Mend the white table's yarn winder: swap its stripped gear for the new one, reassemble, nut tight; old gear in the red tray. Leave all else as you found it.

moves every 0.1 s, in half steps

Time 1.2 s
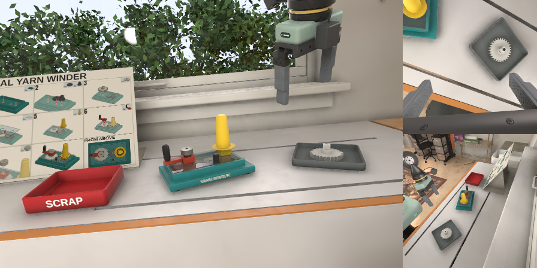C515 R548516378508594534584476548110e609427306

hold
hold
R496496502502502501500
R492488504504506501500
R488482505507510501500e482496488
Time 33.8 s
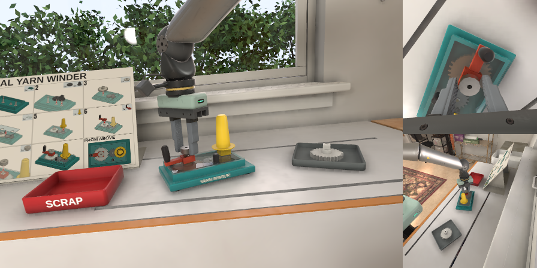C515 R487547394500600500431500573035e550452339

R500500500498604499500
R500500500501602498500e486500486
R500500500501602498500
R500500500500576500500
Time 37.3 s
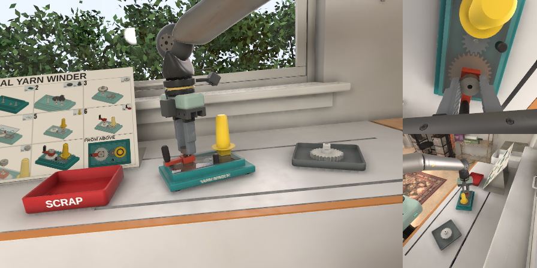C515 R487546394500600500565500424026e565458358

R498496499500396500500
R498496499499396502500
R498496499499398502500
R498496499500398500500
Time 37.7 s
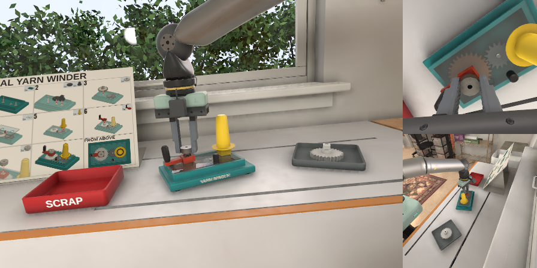C515 R487546394500600500600500494026e568461363

R500496500500406500500
R500502500498444499500
Re505510509
hold
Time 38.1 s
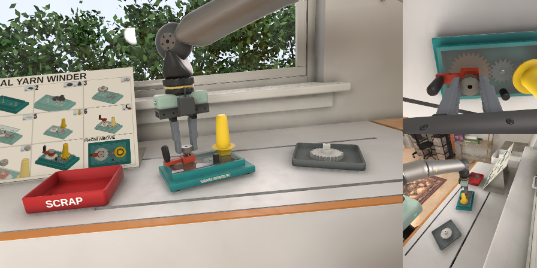C515 R487546394500600500593500538026e570464366

hold
R501488498
R500476500
R500482500
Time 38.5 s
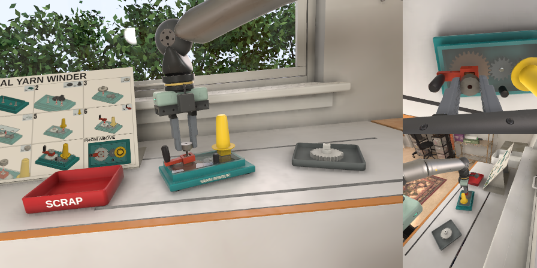C515 R487543394500600500593500537026e570463365

R500494500
hold
hold
R500480500
R504456501
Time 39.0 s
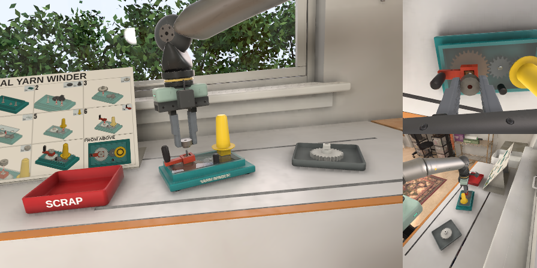C515 R487542394501600500593500537026e570463365

R513432506500502500500
R524420515500506500500
R545424527500510500500
R565440535500514500500
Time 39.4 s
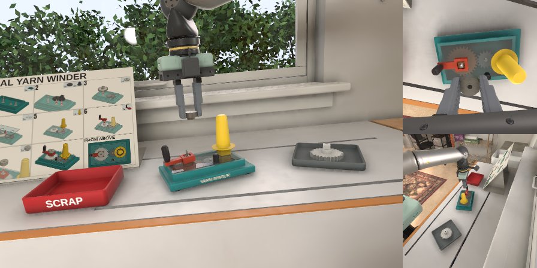C515 R493525398500600500594500533026e575456361

R578466543500518500500
R584492546500520500500
R587514548498520499500
R584528548498518499500
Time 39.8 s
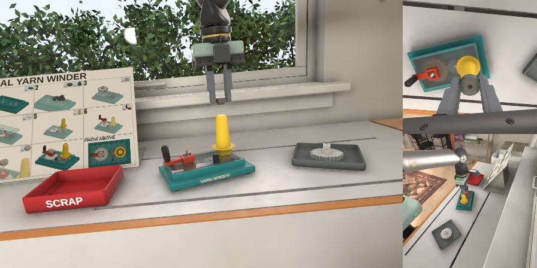C515 R512522408500600500598500519026e587452359

R577544545500518500500e548506511
R571558540500516500500
R560572534500512500500
R548582526500510500500
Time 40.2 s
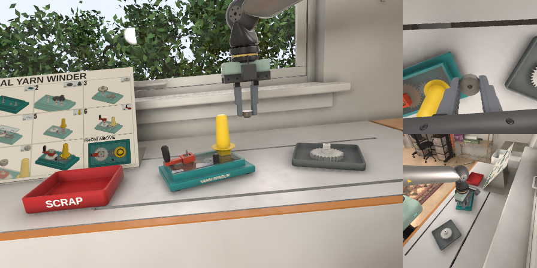C515 R527534417500600499600500507026e596454363

R534592518500508500500
R521594512500506500500
R512582507
R505564504
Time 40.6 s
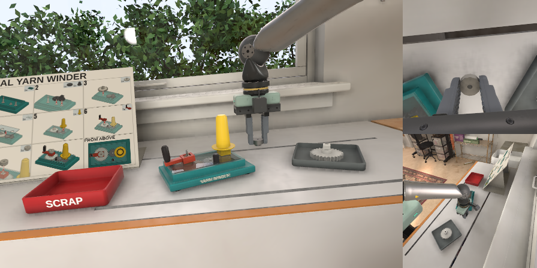C515 R533554420500600499600500503026e598461368

R502544501
R500528500
R500512500
hold
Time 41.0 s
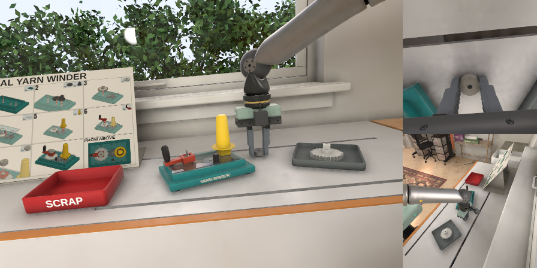C515 R533561420500600499600500503026e597463370

hold
R500500500500500500500
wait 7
R500500500500500500510
R500500500500500500509
